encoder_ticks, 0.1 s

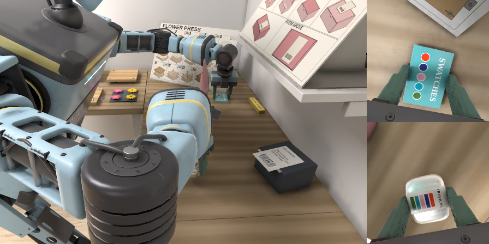R joints 123 37 -100 124 81 -72 36, 428 -96 61, 13 16 -98, 78 -62 1, 54. L joints 102 55 -78 83 70 -93 118, 563 432 16, 0 21 -98, 100 -1 0, 55. Torso joints 383. Base. Camera 406 -615 517, -1 85 -53, 100 3 2
3448,2471,909,3455,2972,1223,2462,54,3209,2670,1165,2997,2844,989,3386,55,383,0,0,2048

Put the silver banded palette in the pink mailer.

3473,2370,934,3456,2977,1177,2717,51,3211,2670,1165,2999,2844,987,3387,52,382,0,0,2048
